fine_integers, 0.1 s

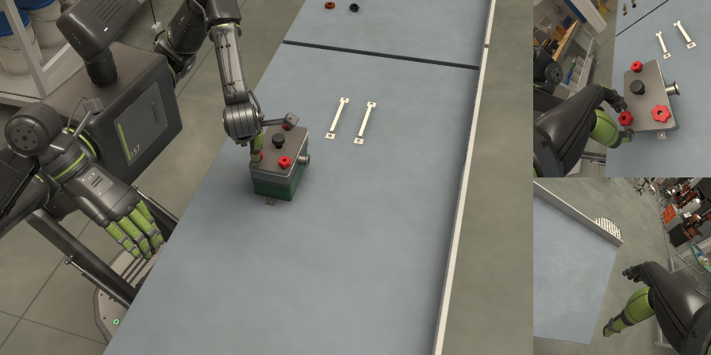R 378 -357 355, 0 0 -100, 100 0 0, 96, tips 15 -12 123, 21 106 124, 4 106 125, -13 107 122, -28 104 102. L 356 81 142, 0 1 -100, 50 -86 -1, 40, tips 15 -19 124, 23 -74 125, 7 -74 125, -10 -40 66, -22 -39 60. Base. Camera 915 -759 1092, -38 59 -72, 88 48 -7
37769,-35688,35545,-22202,-22196,-1,9600,1497,-1204,12306,2110,10564,12424,396,10632,12533,-1253,10667,12163,-2814,10435,10223,35585,8069,14193,-30232,-8134,-86,4049,1523,-1883,12427,2338,-7432,12514,666,-7432,12493,-984,-4028,6594,-2150,-3910,5976,0,0,0

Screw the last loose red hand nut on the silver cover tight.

37820,-35582,35551,-22207,-22198,16,9600,1492,-1200,12307,2112,10562,12425,393,10631,12533,-1256,10666,12164,-2816,10434,10224,35702,8181,14120,-30223,-8132,-80,4061,1525,-1894,12428,2392,-7490,12564,670,-7445,12495,-985,-4033,6608,-2092,-3890,5931,14,-8,0
